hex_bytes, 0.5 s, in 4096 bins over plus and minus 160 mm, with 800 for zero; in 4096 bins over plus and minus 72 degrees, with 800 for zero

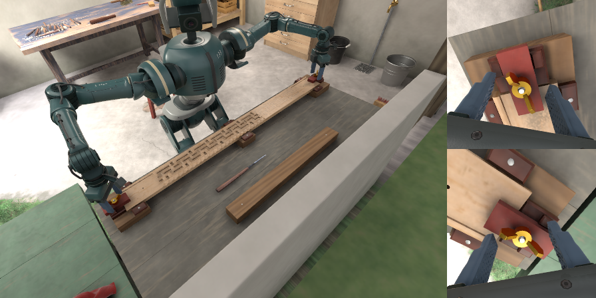R -417 696 440, 0 100 0, -7 0 -100, 63. L 459 697 1190, -1 100 0, 23 0 -97, 63. Base. Camera 1576, -4 73 69, 100 6 0

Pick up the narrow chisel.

7FC80B6C88008008006CA78E83D55A80D7F75D46D1800800800
